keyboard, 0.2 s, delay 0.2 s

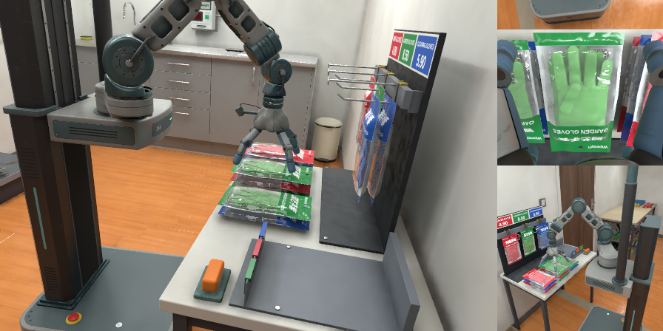R 85 388 1003, 0 100 -1, 84 0 55, 160, tips 0 -112 145, 111 0 145, 0 112 145, -112 0 146. Base. Camera 489, 3 38 92, 100 -7 0

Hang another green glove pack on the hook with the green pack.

> a1 f14 w1
